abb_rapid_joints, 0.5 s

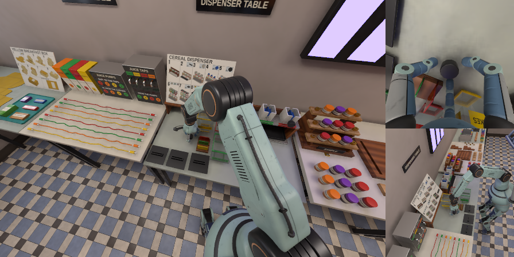R joints -19 50 87 -4 36 40, 512 186 -15, -1 0 -100, 95 -30 0, 54, tips 0 -35 146, 31 17 146, -30 18 146. Torso joints 280. Base. Camera 45 205 721, 58 -4 -81, -7 -100 0
MoveAbsJ [-19.0,50.3,86.7,-4.3,36.3,39.8], vmax, fine, tool0;
g_MoveTo 54.2;
Set_thumb [0.0,-35.0,146.0];
Set_index [30.8,17.4,146.1];
Set_middle [-30.2,17.6,146.4];
Set_torso [279.9];
Set_base [0.0,0.0,0.0];

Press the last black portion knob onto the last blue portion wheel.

MoveAbsJ [-19.1,50.5,86.7,-4.4,36.1,39.9], vmax, fine, tool0;
g_MoveTo 39.3;
Set_thumb [0.0,-29.0,146.0];
Set_index [25.0,14.5,146.1];
Set_middle [-22.3,13.5,146.4];
Set_base [0.1,0.0,0.0];
